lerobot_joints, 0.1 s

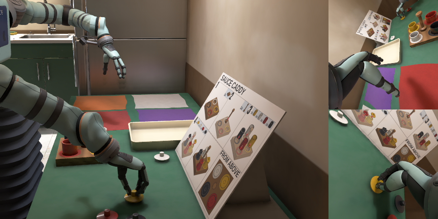R joints 46 72 -75 83 46 -26 65, 520 -418 26, 6 0 -100, 100 0 6, 6, tips 13 29 105, 18 47 106, 3 49 106. L joints 59 73 -61 122 84 -57 36, 439 172 202, 0 0 -100, -70 72 0, 81, tips 13 10 103, 18 -89 104, 3 -89 105. Torso joints 310. Base. Camera 531 -1219 483, 8 95 -29, 100 -8 1
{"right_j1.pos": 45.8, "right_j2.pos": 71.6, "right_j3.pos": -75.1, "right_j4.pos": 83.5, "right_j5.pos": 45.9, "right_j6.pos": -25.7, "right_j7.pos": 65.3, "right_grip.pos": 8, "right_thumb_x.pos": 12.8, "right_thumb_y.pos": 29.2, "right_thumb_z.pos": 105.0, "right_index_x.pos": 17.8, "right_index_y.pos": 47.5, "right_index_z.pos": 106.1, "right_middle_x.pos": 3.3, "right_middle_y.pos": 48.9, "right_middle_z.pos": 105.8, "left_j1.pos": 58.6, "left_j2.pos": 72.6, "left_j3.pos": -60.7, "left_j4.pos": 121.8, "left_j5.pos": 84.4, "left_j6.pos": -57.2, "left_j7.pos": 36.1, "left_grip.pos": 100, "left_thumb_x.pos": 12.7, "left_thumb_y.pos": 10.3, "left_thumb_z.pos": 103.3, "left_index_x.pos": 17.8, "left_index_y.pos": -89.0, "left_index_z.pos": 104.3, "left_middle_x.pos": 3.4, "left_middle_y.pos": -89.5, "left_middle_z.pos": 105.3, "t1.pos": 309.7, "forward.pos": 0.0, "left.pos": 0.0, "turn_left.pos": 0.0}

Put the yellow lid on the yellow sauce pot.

{"right_j1.pos": 46.3, "right_j2.pos": 72.5, "right_j3.pos": -75.2, "right_j4.pos": 84.5, "right_j5.pos": 46.8, "right_j6.pos": -26.3, "right_j7.pos": 65.2, "right_grip.pos": 0, "right_thumb_x.pos": 13.2, "right_thumb_y.pos": 36.0, "right_thumb_z.pos": 103.2, "right_index_x.pos": 17.2, "right_index_y.pos": 42.5, "right_index_z.pos": 104.6, "right_middle_x.pos": 3.5, "right_middle_y.pos": 46.6, "right_middle_z.pos": 104.4, "left_j1.pos": 58.6, "left_j2.pos": 72.6, "left_j3.pos": -60.7, "left_j4.pos": 121.9, "left_j5.pos": 84.4, "left_j6.pos": -57.2, "left_j7.pos": 36.1, "left_grip.pos": 100, "left_thumb_x.pos": 12.7, "left_thumb_y.pos": 10.2, "left_thumb_z.pos": 103.3, "left_index_x.pos": 17.8, "left_index_y.pos": -89.0, "left_index_z.pos": 104.3, "left_middle_x.pos": 3.4, "left_middle_y.pos": -89.4, "left_middle_z.pos": 105.3, "t1.pos": 309.7, "forward.pos": -0.1, "left.pos": 0.1, "turn_left.pos": 0.0}
